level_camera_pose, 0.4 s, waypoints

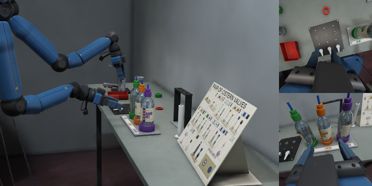R -99 448 1702, 91 35 24, 25 -1 -97, 85. L -90 378 2032, 27 96 1, -18 6 -98, 42. Base. Camera 1383, 0 23 97, 100 -2 0
R475612676591535524525499403085 L478594758527596501482506402042 B500500500

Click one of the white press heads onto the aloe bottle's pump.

L469623766533594509524500403042
